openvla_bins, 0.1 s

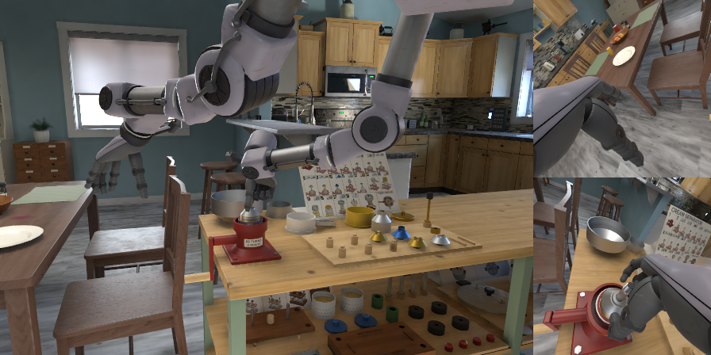R -47 87 1101, -21 95 21, 23 -16 96, 38, tips 15 10 115, 24 83 116, 5 44 74, -11 40 66, -27 38 59. L -328 31 857, 0 98 19, 89 9 -45, 96, tips 15 12 123, 26 -105 124, 5 -106 125, -16 -106 122, -40 -102 103. Base. Camera 1241, 0 -98 -19

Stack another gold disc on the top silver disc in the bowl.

129 111 125 128 128 128 100 128 129 128 128 127 127 128 128 128 128 128 128 128 128 128 128 128 128 128 128 128 255 128 128 128 128 128 128 128 128 128 128 128 128 128 128 128 128 128 128
